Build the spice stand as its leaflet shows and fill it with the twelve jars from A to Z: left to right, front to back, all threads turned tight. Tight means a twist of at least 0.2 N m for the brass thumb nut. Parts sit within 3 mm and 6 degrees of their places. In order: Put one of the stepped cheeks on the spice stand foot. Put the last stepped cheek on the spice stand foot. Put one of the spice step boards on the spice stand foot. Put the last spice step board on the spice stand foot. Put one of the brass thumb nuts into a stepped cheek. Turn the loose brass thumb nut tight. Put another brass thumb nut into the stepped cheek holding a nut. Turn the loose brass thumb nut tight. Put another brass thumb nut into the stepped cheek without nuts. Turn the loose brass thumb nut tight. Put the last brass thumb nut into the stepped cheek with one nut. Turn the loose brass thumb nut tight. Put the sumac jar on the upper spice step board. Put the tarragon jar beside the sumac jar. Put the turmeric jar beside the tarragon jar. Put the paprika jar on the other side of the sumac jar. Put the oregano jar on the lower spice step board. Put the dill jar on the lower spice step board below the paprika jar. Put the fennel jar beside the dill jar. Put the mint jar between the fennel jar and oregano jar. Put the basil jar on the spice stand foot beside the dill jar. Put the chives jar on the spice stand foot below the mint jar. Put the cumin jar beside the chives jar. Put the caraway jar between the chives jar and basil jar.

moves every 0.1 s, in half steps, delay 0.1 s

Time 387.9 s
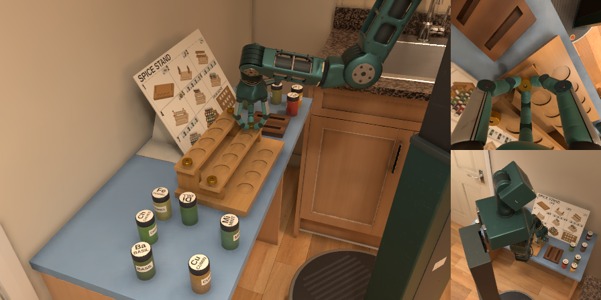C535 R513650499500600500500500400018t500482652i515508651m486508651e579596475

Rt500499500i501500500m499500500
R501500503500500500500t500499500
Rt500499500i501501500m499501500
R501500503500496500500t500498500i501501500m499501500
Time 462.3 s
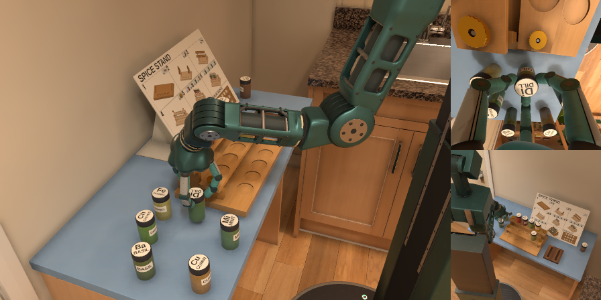C535 R481647418500600500567500426037t500474652i524514652m477513653e560597413

R597458507500532498500t500511496i486492494m515492493
R586456518500536498500
R560456539500536498500i486492494
R527454558500536498500
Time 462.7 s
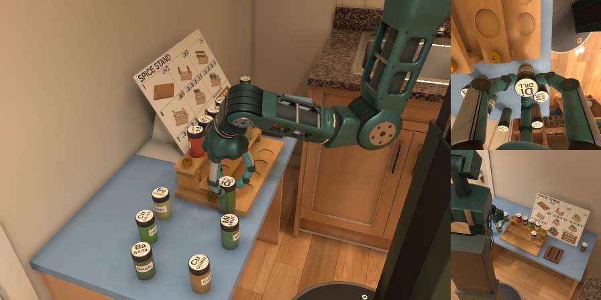C535 R500638419500600500548500412036t500474652i524514652m477513652e571599415

R491456577500536498500
R468460587502534498500
R458468586502528498500
R461478576502524500500
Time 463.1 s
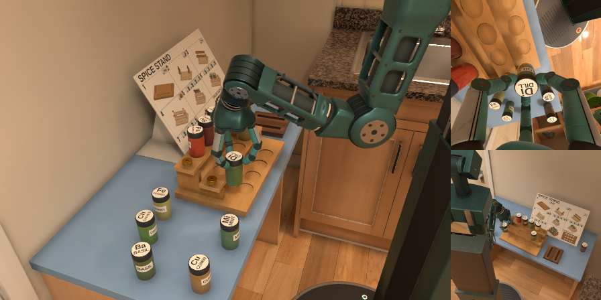C535 R498629435500600500526500403036t500474652i524514652m477513652e561598417

R467496561500520500500
R478512544502516500500
R488520525
R495520511
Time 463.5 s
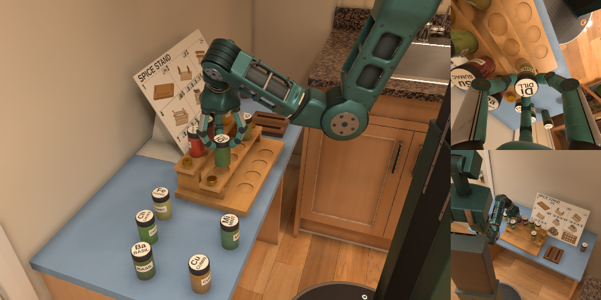C535 R492629446501600500514499401036t500474652i524514652m477513652e555596419

R498512502
hold
hold
hold
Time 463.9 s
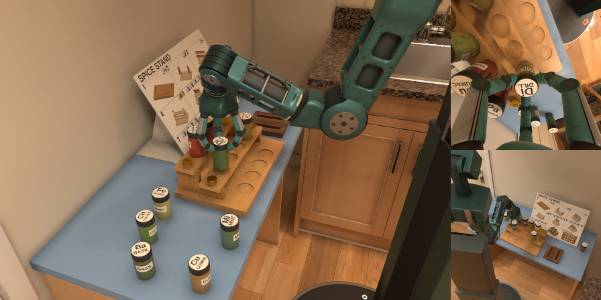C535 R492632447500600501513500401036t500474652i524514652m477513652e555596419

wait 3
R500506500498500500500
R500514502
R500518502
R500518502
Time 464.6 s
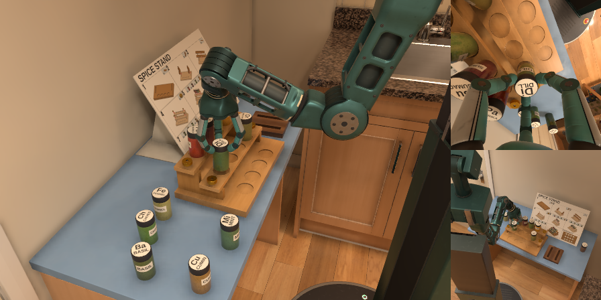C535 R492634448501600500513500401036t500474652i524514652m477513652e556596420

R500516500
R500512500
R500506500
R500502500
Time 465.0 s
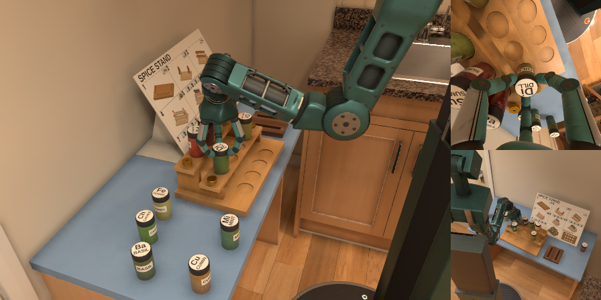C535 R492637448500600500513500401036t500474652i524514652m477513652e556597419

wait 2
Rm515493494
Rm515493494
Rm515493494
Rm515493494
R500500500t500508497i489494496m511495495
Rt500503499i496498499m504498499
Rt500499500i501500500m499500500
Rt500499500i501501500
R500498500t500498500i502501500m499501500
R500488500t500498500i502501500m498501500
R500476500t500496500i504502500m495503500
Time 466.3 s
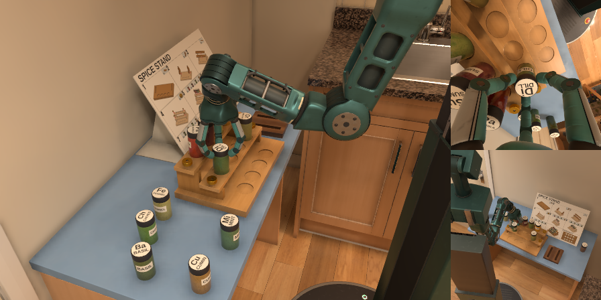C535 R492637448500600500513500401041t500472653i526515653m475514653e556597419

R500466500t500496500i502501500m496502500
R500462496
R492470483500494500500
R487484463500488500500
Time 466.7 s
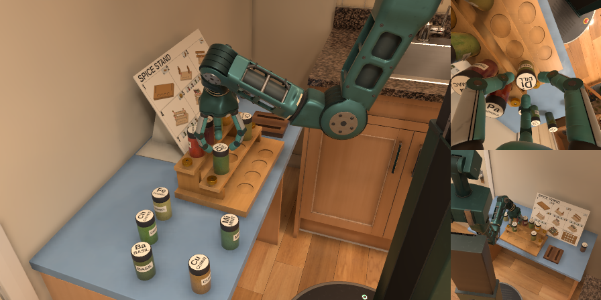C535 R492630447500600500513500401049t500467653i528516653m471516653e554596419

R478498440500482500500
R469506421500476500500
R454512412500470500500
R438514417500468500500
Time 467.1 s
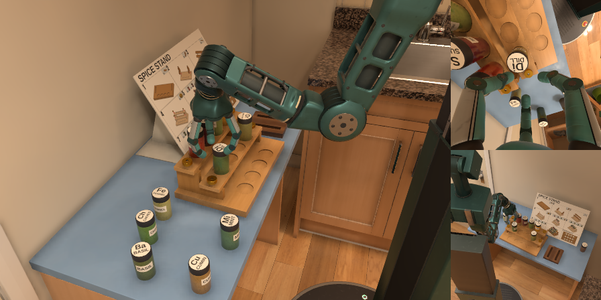C535 R486630434500600500527500404049t500467653i528516653m471517653e552595415

R418516437498466500500
R404518461498466500500
R404520481498470500500
R413524494500474502500
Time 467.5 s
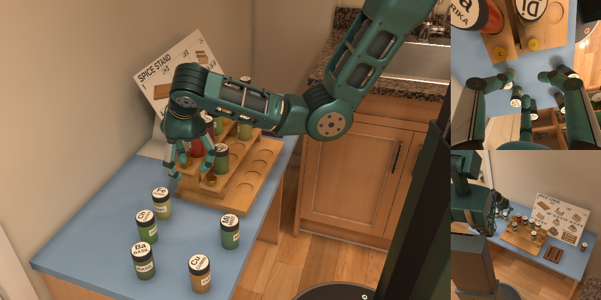C535 R469633423501600500549500413049t500467653i528516653m471517653e539590413

R434530500500480502500
R454536500498486502500
R476534502
R490526503500498502500
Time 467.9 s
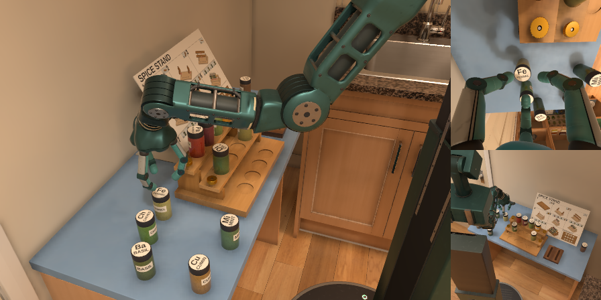C535 R456640422501600500560499420049t500467653i528516653m471517653e532586413

R498514502
hold
hold
hold
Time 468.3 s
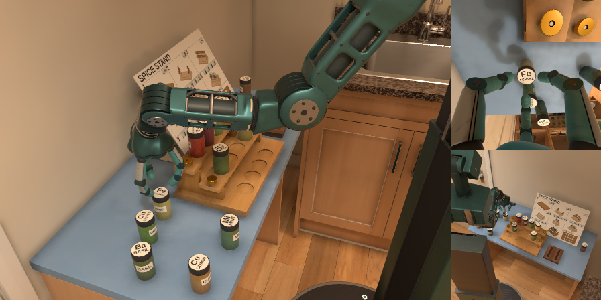C535 R456642422501600500560500420049t500467653i528516653m471517653e532586413

hold
R502510502
R502520502
R502534502
R500542500
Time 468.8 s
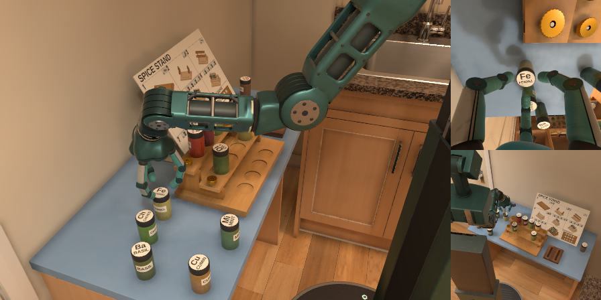C535 R456646423501600500560500420049t500467653i528516653m471517653e532586413

R500536500
R500524500
hold
hold
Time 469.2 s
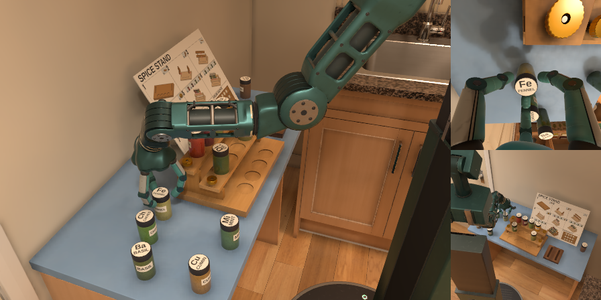C535 R456652423501600500560500420049t500467653i528516653m471517653e532586413

R500500500
hold
hold
R500500500
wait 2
Rt500505500i495497500m506497499
hold
Rt500505500
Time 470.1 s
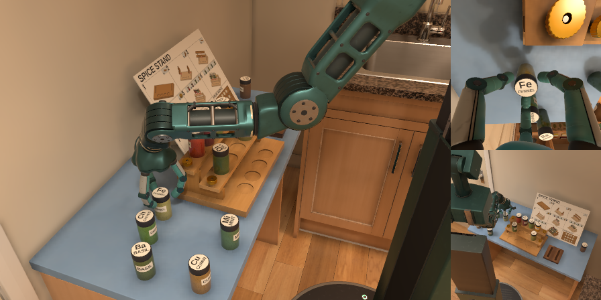C535 R456652423500600500560500420044t500470653i526515653m474515653e532586413

Rt500505500i495497500m504497500
Rt500503500i499500500m499500500
R500498500t500504499i494497498m505497498
R500488500t500508497i489494495m511494495
R500474500t500509496i487493494m513492494
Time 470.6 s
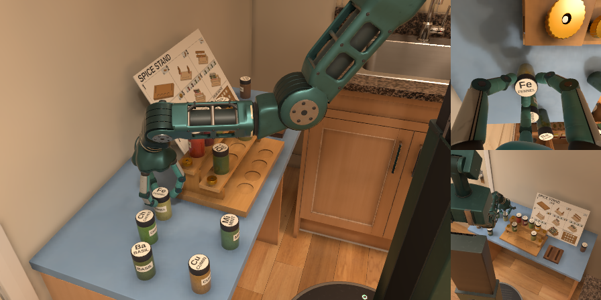C535 R456651423501600500560500420039t500473653i524514653m475514653e532586413

R500446500t500507497i490494496m510494496
R502422502
R515406507500502500500t500508497i489494496m511494496
R532404515500506500500t500509496i487493494m512493495
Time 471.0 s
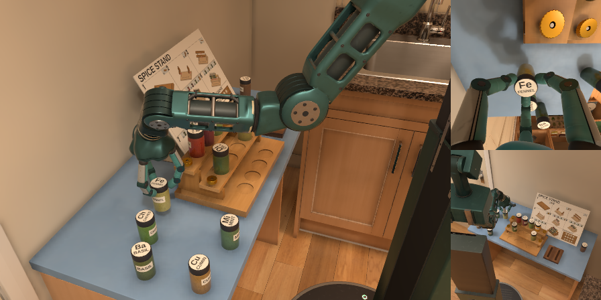C535 R456642423500600500560500420037t500473652i523513652m476514652e533586413

R553412525500510500500t500510496i486492494m514492494
R568422536500514500500
R580432543500518498500
R587438548500520498500
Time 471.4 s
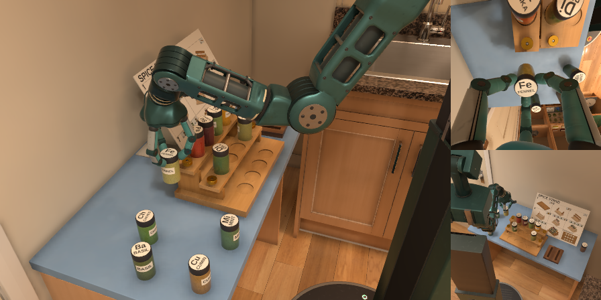C535 R468622428499600500554501416036t500474652i523513652m477514652e539590415

R589448554500522498500
R586458564500524498500
R578472579500530498500
R566490588500536498500
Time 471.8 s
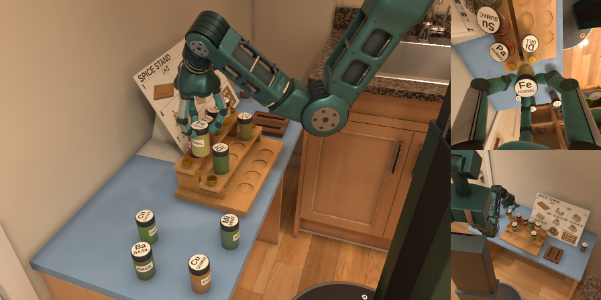C535 R483612438499600500542500409036t500474652i523513652m477514652e545593418

R552512590500536496500
R540532583502532498500
R526552562502524498500
R517566537502514498500
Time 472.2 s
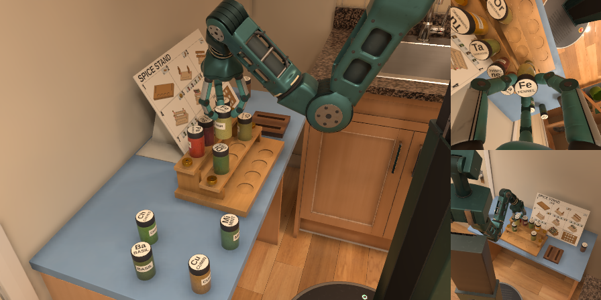C535 R496615457500600500517500401036t500474652i523513652m477514652e552595424

R507570515502506500500
R502566504
R500550500
R500532500500500500500
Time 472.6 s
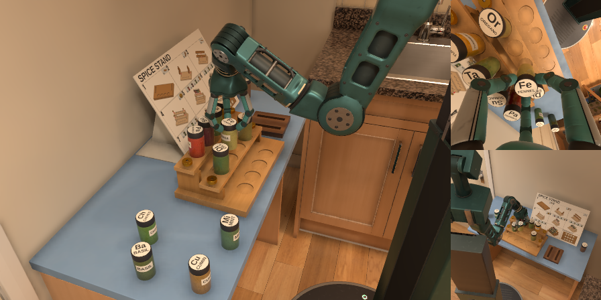C535 R497629460500600500513500401036t500474652i523513652m477514652e557597423

R500516500
hold
hold
hold
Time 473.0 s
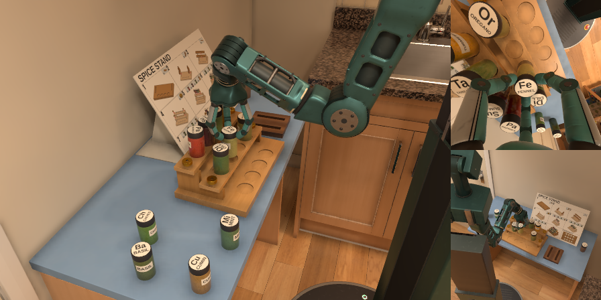C535 R497632460500600500513500401036t500474652i523513652m477514652e558597423

Ri486493494
Ri486493494
Ri486493494
Ri486493494
Ri486493494
Ri486493494
R500500500i486494494
R500506500i486494494
R500512502i486494494
R500518502i486494494
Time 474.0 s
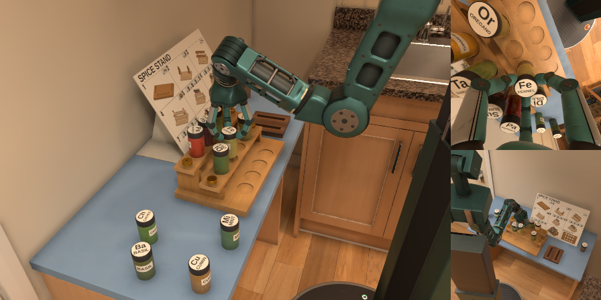C535 R497633460500600500513500401036t500474652i523513652m477514652e558597422

R500518502i486494494
R500516500i486494494
R500512500i486494494
Ri486494494
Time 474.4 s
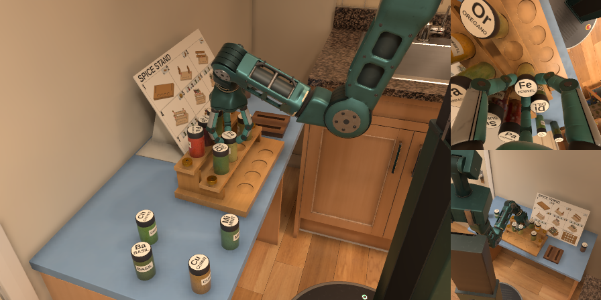C535 R497636461500600500513500401036t500474652i523513652m477514652e559597422

Ri485494494
Ri485494494
Ri485494494
Ri485494494
Ri485494494
Ri485494494
Ri485494494
R500500500t500507497i489496496m511494496
Rt500503499i496498499m504498499
Rt500499500i501500500m499500500
Rt500499500i501501500m499501500
R500498500t500498500i501501500m498501500
R500488500t500498500i502501500m498501500
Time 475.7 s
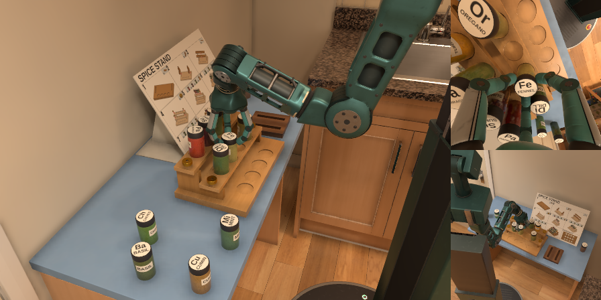C535 R497637461500600500513500401040t500472652i525514653m475515652e559597422

R500474500t500497500i503502500m497502500
R500464500t500497500m498501500
R502464496
R500472480498494500500i501501500
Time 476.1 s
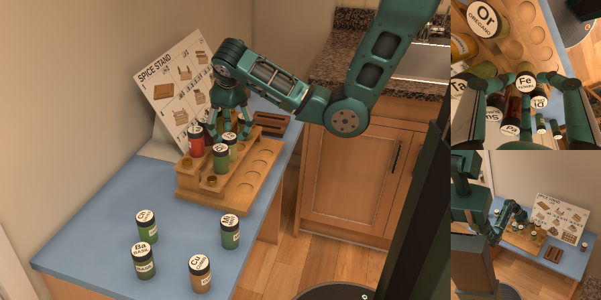C535 R497631460500600500513500401046t500469652i527516653m472516652e558597423

R500482458498490500500t500499500
R502490430500482500500
R502496407500478500500m499500500
R502502393500474500500
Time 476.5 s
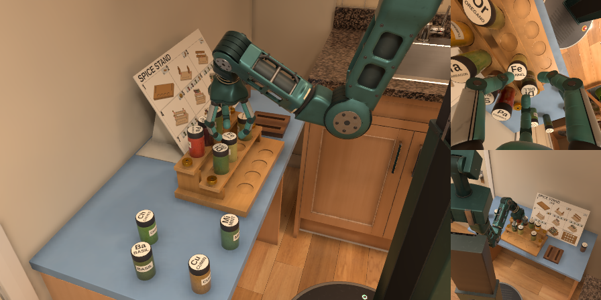C535 R497628450500600500522500402048t500468652i528516653m472516652e561598419

R502504387500474500500
R504504385500472500500
R502504385498472500500
R502506387498472498500
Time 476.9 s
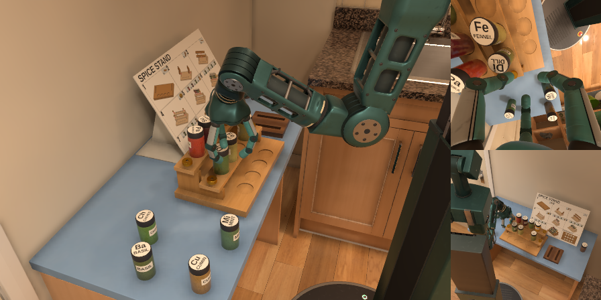C535 R497628427500600501540501408048t500467652i528516653m472516652e565598414

R502508389498472498500
R503520399498474500500
R500532414498480500500
R501548442498486500500
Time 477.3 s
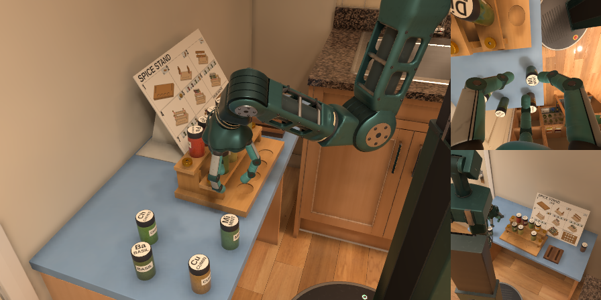C535 R497631405500600501556501417048t500467652i528516653m472516652e565598411

R499554470498492500500
R501548490
R500530498
R500514500
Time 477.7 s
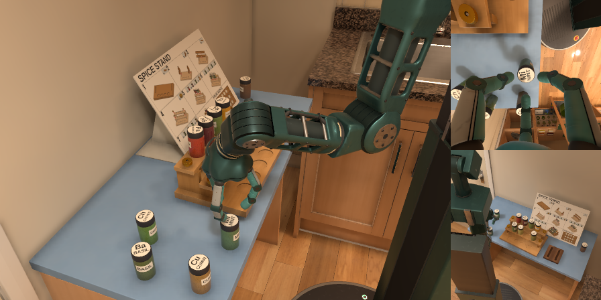C535 R497641399500600500560500420048t500467652i528516653m472516652e567599411

hold
hold
hold
hold
R500510500
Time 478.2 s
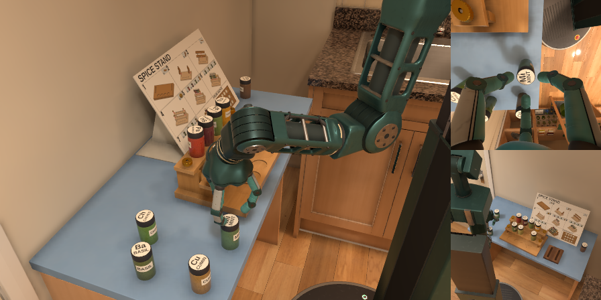C535 R497642399500600500560500420048t500467652i528516653m472516652e567599411

R500522500
R500536500
R500542500
R500536500
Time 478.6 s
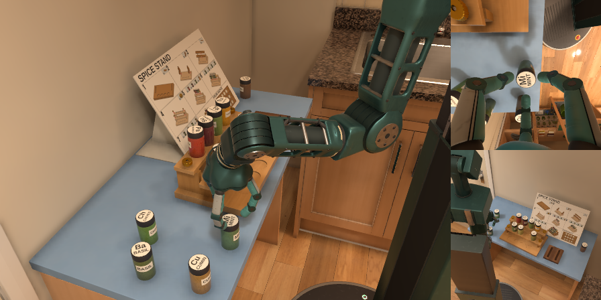C535 R497647399500600500560500420048t500467652i528516653m472516652e568599411

R500524500
hold
hold
R500500500
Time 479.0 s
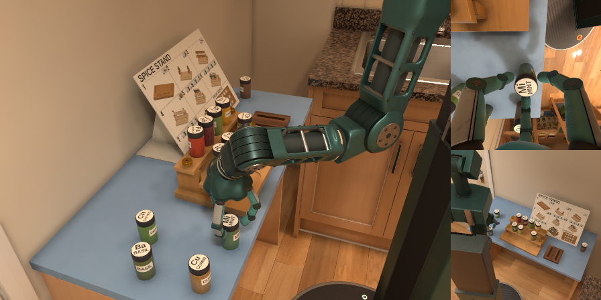C535 R497652399500600500560500420048t500467652i528516653m472516652e568599412

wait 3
Rt500505500i495497500m504498500
hold
Rm504498500
Rt500505500i495497500m504498500
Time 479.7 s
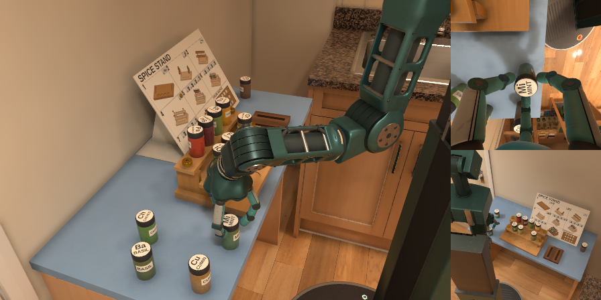C535 R497652399500600500560500420041t500472652i525514653m475515652e568599412

Rt500499500i499500500m504498500
R500498500t500501500i498499499m501499500
R500490500t500505498i493496497m506497498
R500480500t500510496i487493494m510494495
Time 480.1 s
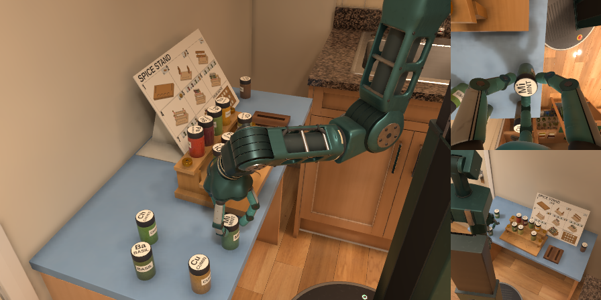C535 R497651399500600500560500420039t500472653i524514653m476514653e568599412

R500472504t500509497i489493495
R505468512500502500500
R513470531500508500500t500508497i488493495m511494495
R523472552500512500500t500509497i487492495m512493495
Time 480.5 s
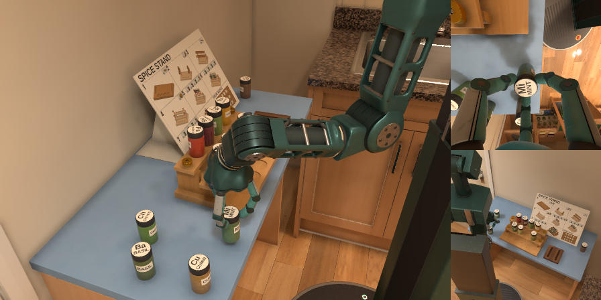C535 R498645402500600500559500419037t500473652i523513652m477513652e569599412

R533474575500516500500t500511496i486492494m513492494
R538474589500520500500
R541476597502522498500
R541476599502524498500
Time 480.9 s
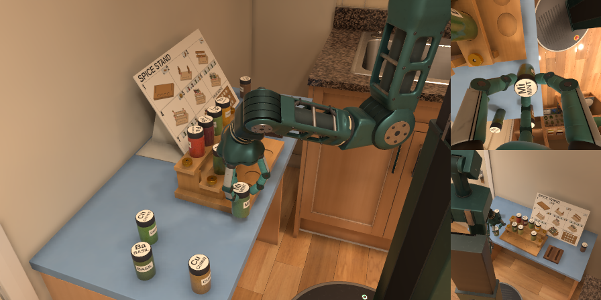C535 R505640416500600499549500413036t500474652i523513652m477513652e575599415

R541478599502524500500
R541478599502522500500
R539476601502522500500
R535476601502522500500
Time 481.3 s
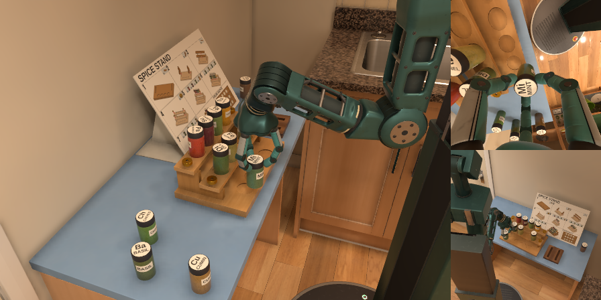C535 R515635439500600500532500405036t500474652i523513652m477513652e582599415

R528476604502522500500
R517478603502522500500
R501480598502520500500
R484484588502516500500
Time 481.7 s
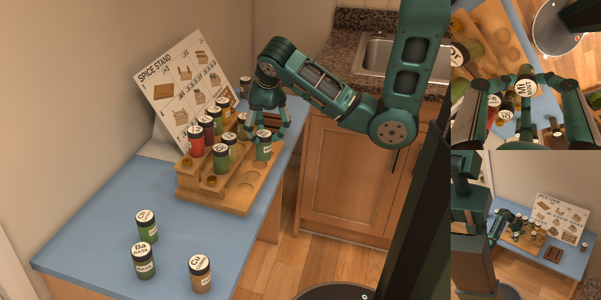C535 R520631457500600499519500402036t500474652i523513652m477513652e580599415

R456488566502510498500
R436494546
R430502530502502500500
R438506524
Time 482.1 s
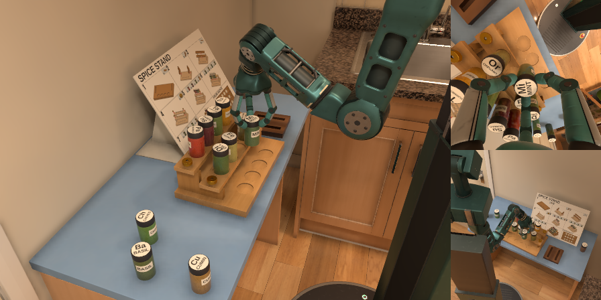C535 R509630471501600500513500401036t500474652i523513652m477513652e564598424

R457510514
R477510508
R492508503
hold
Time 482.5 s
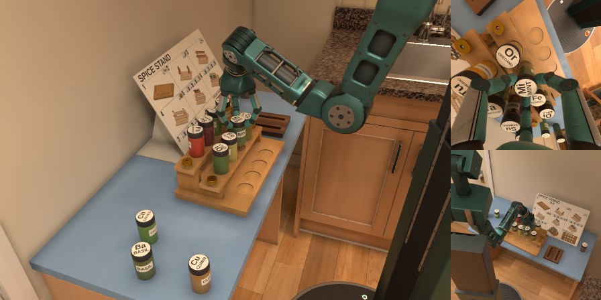C535 R503632473500600500512500401036t500474652i523513652m477513652e559597426

hold
hold
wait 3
R502506500
R500512500
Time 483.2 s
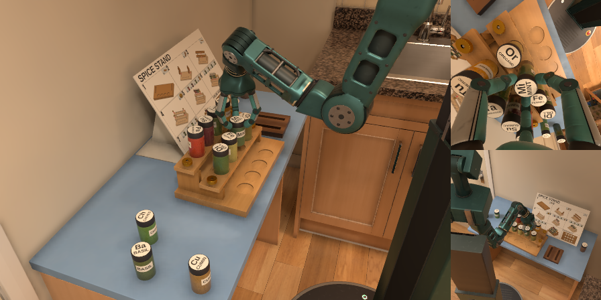C535 R503632473500600500512500401036t500474652i523513652m477513652e560597426

R500518500
R500518500
R500516500
R500512500
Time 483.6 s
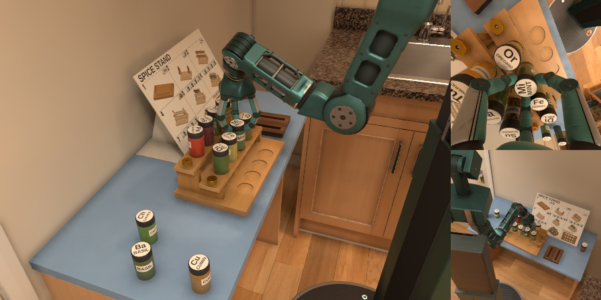C535 R503635473500600500512500401036t500474652i523513652m477513652e560597425

R500506500
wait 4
R500500500t500505498i493496497m507496497
Rt500499500i499500500m501500500
Ri501500500m499500500
R500498500t500499500i501501500m499501500
